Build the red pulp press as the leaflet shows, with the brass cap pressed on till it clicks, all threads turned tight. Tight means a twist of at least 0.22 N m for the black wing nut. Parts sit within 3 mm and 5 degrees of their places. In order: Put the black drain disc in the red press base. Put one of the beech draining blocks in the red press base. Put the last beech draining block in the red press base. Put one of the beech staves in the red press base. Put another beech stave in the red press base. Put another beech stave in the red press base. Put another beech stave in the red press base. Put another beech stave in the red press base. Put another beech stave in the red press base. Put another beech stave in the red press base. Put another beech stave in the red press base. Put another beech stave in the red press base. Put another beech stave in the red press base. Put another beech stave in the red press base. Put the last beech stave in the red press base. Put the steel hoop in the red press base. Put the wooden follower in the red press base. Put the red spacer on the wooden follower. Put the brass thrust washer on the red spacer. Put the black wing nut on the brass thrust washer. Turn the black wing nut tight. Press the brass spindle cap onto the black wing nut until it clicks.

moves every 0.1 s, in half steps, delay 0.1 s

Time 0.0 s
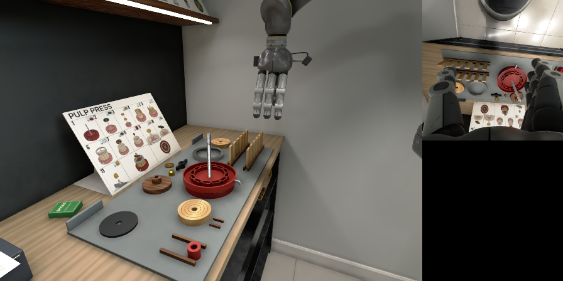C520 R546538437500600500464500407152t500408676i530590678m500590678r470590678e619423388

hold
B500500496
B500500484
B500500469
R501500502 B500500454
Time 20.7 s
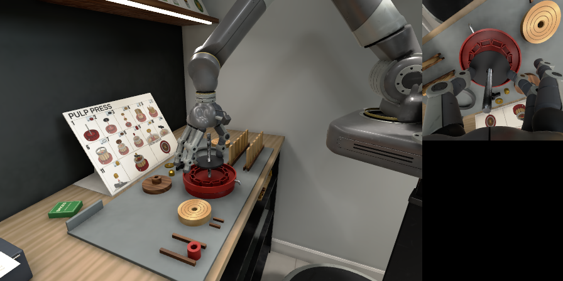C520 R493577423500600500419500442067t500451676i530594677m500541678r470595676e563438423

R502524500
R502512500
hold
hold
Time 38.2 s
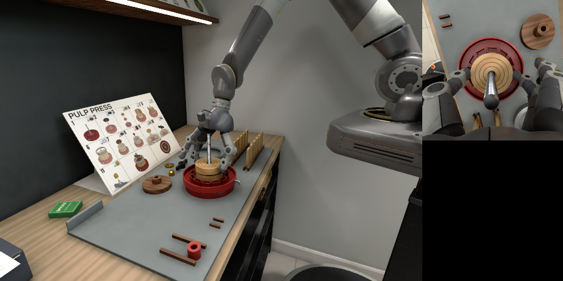C520 R495581425478594474423500564086t500442676i530595676m500552678r470595676e568436433

R504458507503498497500t500493500i500508496m500510500r500508496
R519448533517494488500t500495500i500519490r500517491
R536448564533488475500t500493500i500529481m500494500r500528481
R546460583543484467500t500502500m500488500
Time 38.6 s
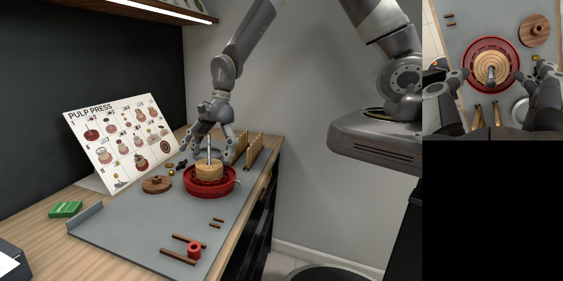C520 R497573428482596478422500562099t500437676i530602673m500559678r470602673e572432427

R549480594549484467500t500502500i500513490r500514489
R541490580541486473500m500488500
R530494556532490479500t500507500m500488500
R524496545528492484500t500511500m500488500
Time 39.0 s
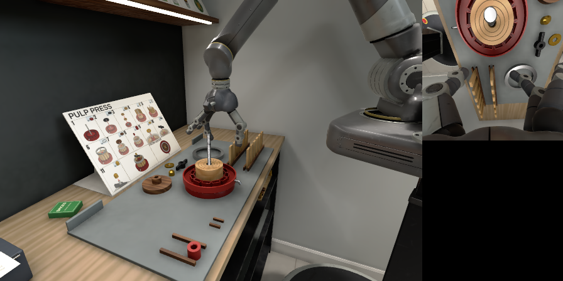C520 R508567448506599510415500552085t500436676i530625657m500545678r470625657e571431416

R523498542527492484500t500513500m500488500
R523500541524492485500t500512500m500488500
R523504541524492487500t500511500m500488500
R524508539524492487500t500512500m500488500
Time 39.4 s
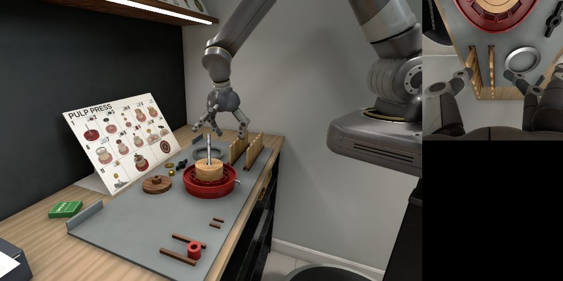C520 R512566456514595527412500548062t500448676i530625657m500533678r470625657e569432412

R522508538523492489500t500512500m500494500
R519512533521494491500t500512500m500495500
R516514527516494492500t500512500
R510518517512496495500t500512500
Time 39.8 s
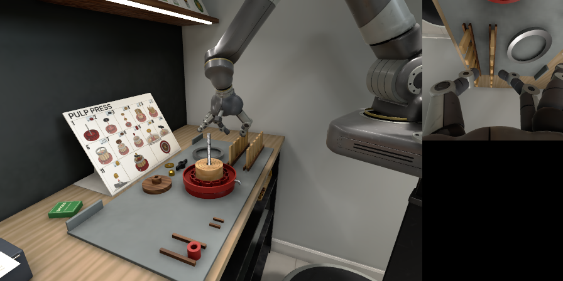C520 R518568466520588544410500543037t500462676i530625657m500522678r470625657e564435407

R506522508507498498500t500513500
R503522503t500501499m500497499
R501520502502500499500t500503499i500498502m500493498r500497503
R501512502t500502500i500499500m500499500r500501500
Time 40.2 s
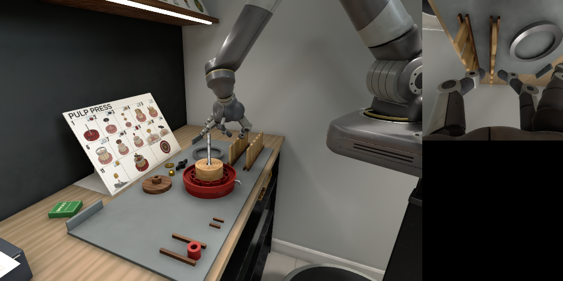C520 R519572468521585548409500541025t500472676i530625657m500520678r470625657e561437406

Rt500505499i500499501m500497499r500499501
R500500500t500508498i500496503m500494497r500496503
R500500500t500501500i500503497m500503500r500500499
R500502500t500501500i500502498m500499500r500502498
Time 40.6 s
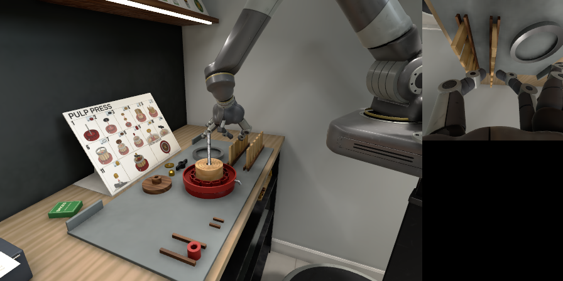C520 R519574468522585548409500541017t500475675i530622660m500516677r470622660e559439406

R500508500t500498501i500504497m500505502r500506494
R502516500t500501500i500499500m500498500r500505496
R500524500t500504499i500494505m500494498r500500499
R500528500t500502501i500500499m500499501r500505495
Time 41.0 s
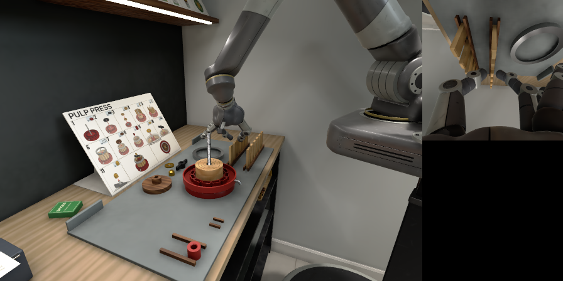C520 R519576468522585548409500541018t500476675i530624657m500517677r470620661e558440406

R500524500t500503501m500498502e485514492
R500518500t500503501i500508493m500499502
Rt500504500m500496500
Rt500505500m500494500
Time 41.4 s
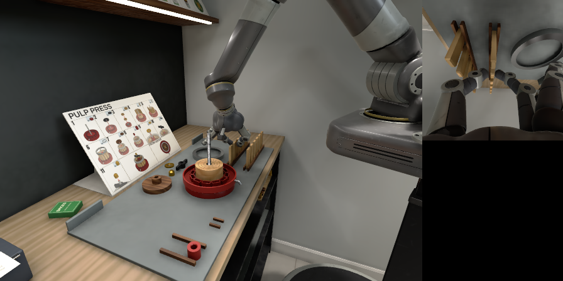C520 R519581468522585548409500541012t500479676i530619662m500514678r470619662e555443405

Rt500505500m500495500r500506495
Rt500501500m500499500
Rt500505498i500501499m500492496r500503497
Rt500510495i500498502m500483491r500497502
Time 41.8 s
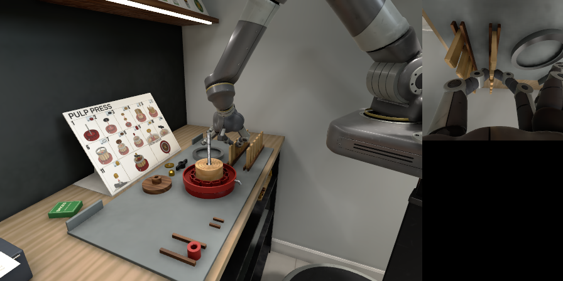C520 R519581468522585548409500541006t500482676i530622660m500512679r470623659e555443405

Rt500513494i500493505m500478489r500492507
Ri500492506m500480490r500492506
R500498500t500513495i500492506m500479490r500492506
R500478500i500492505r500492506
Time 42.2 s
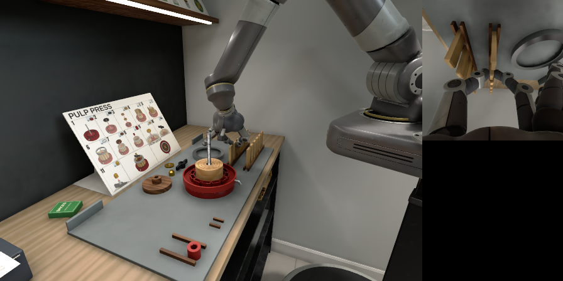C520 R519581468522585548409500541003t500483675i530615665m500510677r470617663e555443405

R496456501500502500500i500492505r500492505
R476436498500516500500i500492505r500492505
R450428496500534500500i500492505r500493504
R426448492500548500500i500492504r500492504
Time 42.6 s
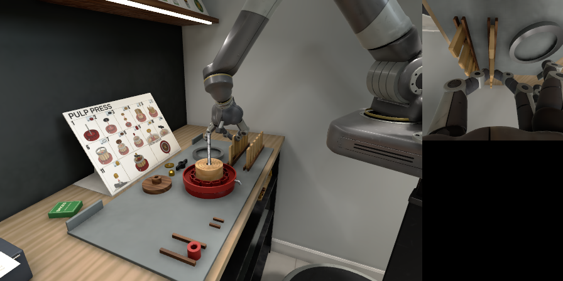C520 R517572468524585547411499546003t500483675i530606671m500510677r470607670e558440405

R412472489502558500500
R415484476502566500500r500494503
R427486460502572500500i500496502r500494503
R453484439502576500500
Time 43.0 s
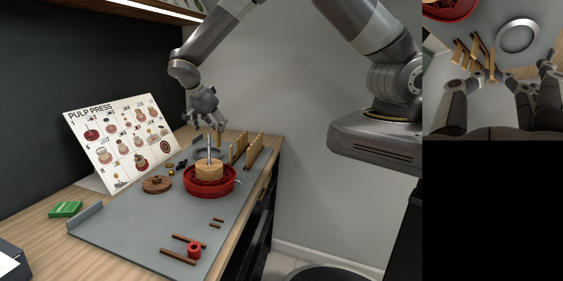C520 R500564464541585534438498578003t500484675i530598675m500510677r470599674e548450408

R478484421502576500500
R499492409502574500500
R512506406502570500500
R512524431500550500500
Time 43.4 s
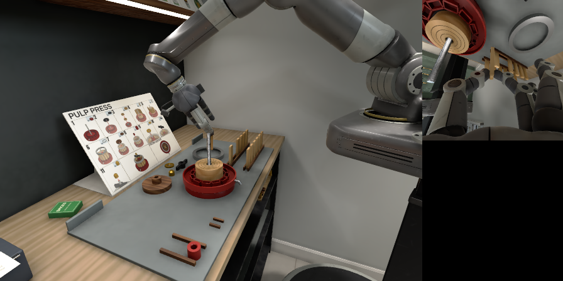C520 R494561448553585509490496599003t500484675i530595676m500510677r470595676e541460408

R506538465498524500500
R503536488498510500500
hold
hold
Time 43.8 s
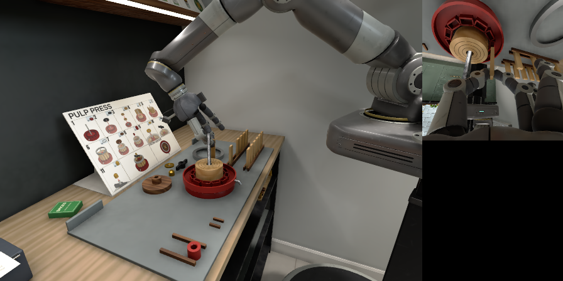C520 R496567438553585496514496599003t500484675i530595676m500510677r470595676e539462407

hold
hold
R500508502
R500514502
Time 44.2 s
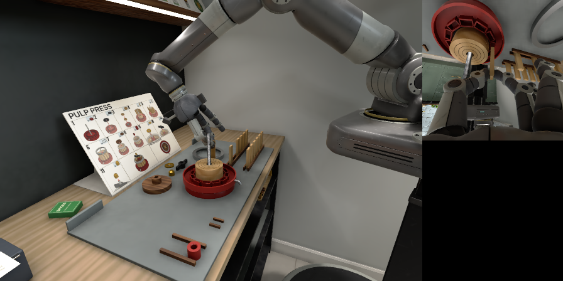C520 R496567438553585495514496599003t500484675i530595676m500510677r470595676e539462407

R500518502
R500520500
R500520498
R500520500
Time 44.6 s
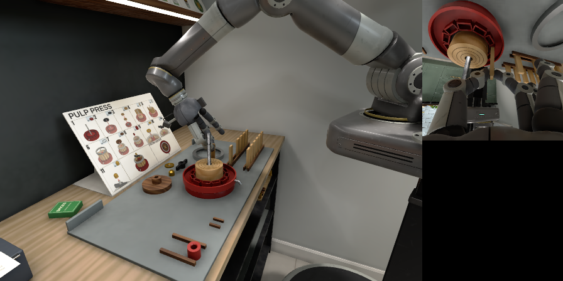C520 R496571438553585495514496599003t500484675i530595676m500510677r470595676e538464407

hold
R502502500
hold
R500500500
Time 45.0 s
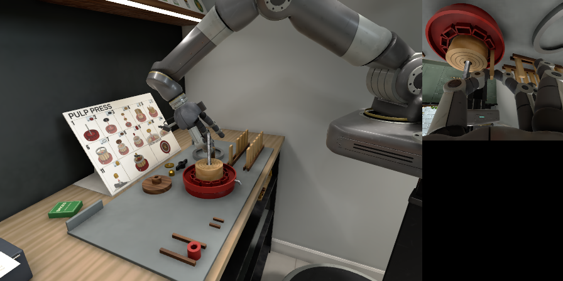C520 R496574438553585495514496599003t500484675i530595676m500510678r470595676e537465407

Rt500510496m500484493
R500498500t500503499m500494498
R502496500t500499500m500501500
R500494500t500498500m500502500
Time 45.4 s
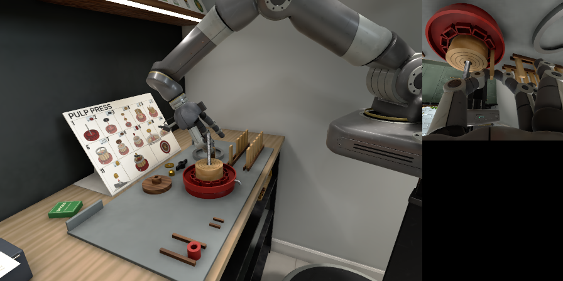C520 R496574438553585496514496599004t500483675i530595676m500511678r470595676e537465407

R500492500t500497500m500503500
R496478501t500496500m500504500
R487458503500498500500t500494500i500514492m500508500r500514492
R472434512500492500500t500496500i500520488r500519489
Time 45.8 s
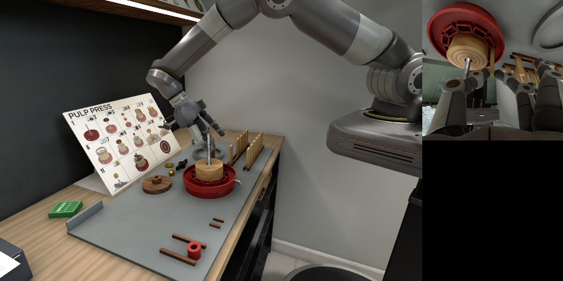C520 R496571438553585496514496599010t500480675i530595676m500514678r470595676e538464407

R470424524500480500500t500499500i500521487m500505500r500520488
R505452548498454500500i500516489r500518488
R553490570498430500500i500512491r500512491
R577512580498420500500r500508493
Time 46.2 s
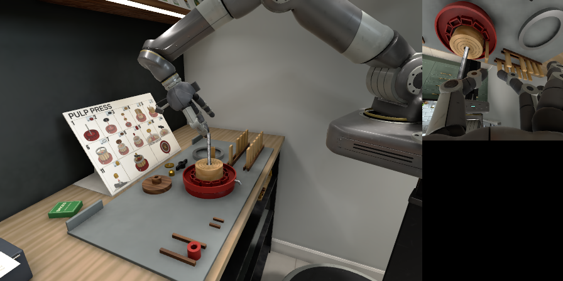C520 R492558444552585505496497600020t500477676i530616664m500520678r470616664e540460408

R581516581498420500500i500504496
R583520582499418498500r500502498
R585522582500418498500i500501499
R580530577500424498500
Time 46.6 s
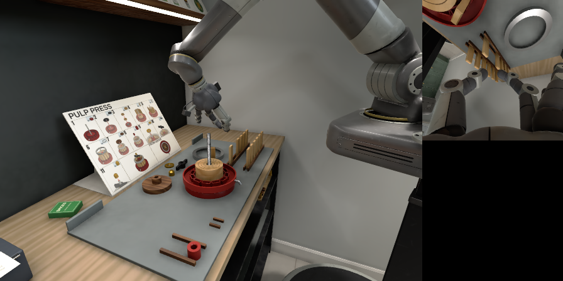C520 R509561463541585533439499580020t500478675i530623658m500521678r470624658e553444407

R570542566500432500500
R546552540500456500500
R521550515500482500500
R505532503
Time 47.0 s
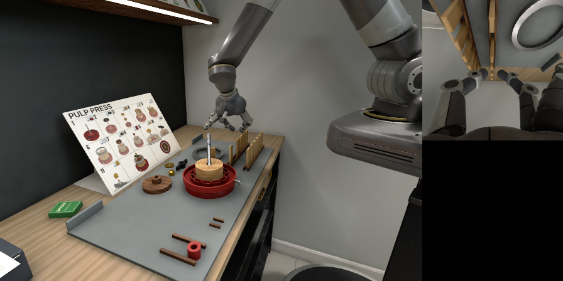C520 R523570477522585548410500543020t500478675i530625657m500521678r470624657e562437409

hold
hold
hold
R500510500
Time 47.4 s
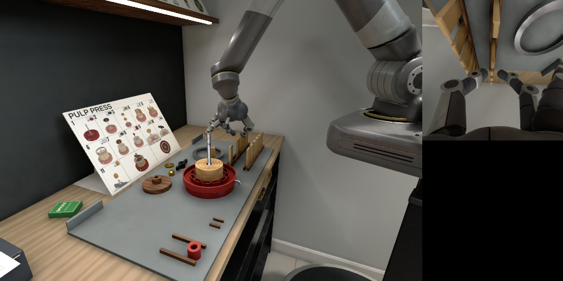C520 R524574477522585548409500541020t500478675i530625657m500521678r470624657e560438410

R500518500
R500524500
R500526500t500503500m500496500
R500524500500498500500t500504500m500495500
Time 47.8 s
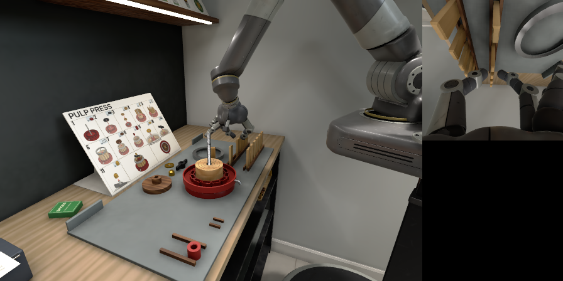C520 R523578477522585548409500541019t500478675i530625657m500520678r470624657e557441410

R500518500m500495500
R502510499t500504500m500495500
Rt500504500m500495500
R500500500t500504501m500495500
